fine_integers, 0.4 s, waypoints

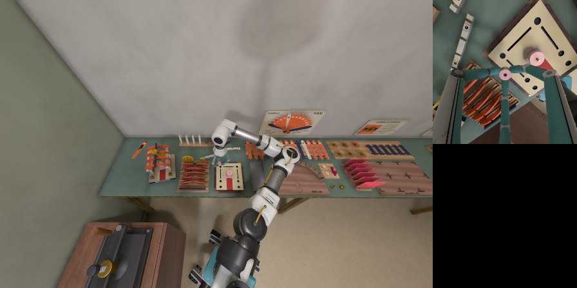R 354 -492 108, 0 0 -100, -71 70 0, 18, tips 0 -14 199, 14 8 199, -13 8 199. Base. Head -59 53. Camera 129 -75 963, 31 -51 -80, -86 -51 0
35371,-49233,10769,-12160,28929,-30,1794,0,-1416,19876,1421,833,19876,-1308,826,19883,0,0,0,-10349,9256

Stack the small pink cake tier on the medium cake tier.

27467,-48783,9608,-12193,28991,101,311,0,-354,19521,5,-12,19333,95,-56,19314,-5,7,-1,-10331,9251
